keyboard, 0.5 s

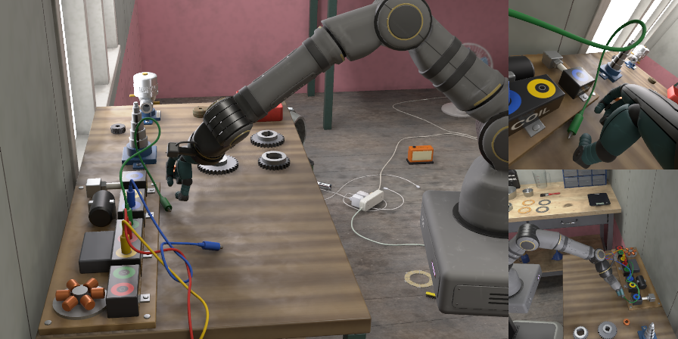R -148 614 1196, -28 96 -6, -37 -5 93, 23, tips 13 15 90, 14 64 91, 6 36 62. Camera 645, 0 43 90, 100 0 0

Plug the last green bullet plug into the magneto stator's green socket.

> a9 f19 s2 i1 q3 l1 x1
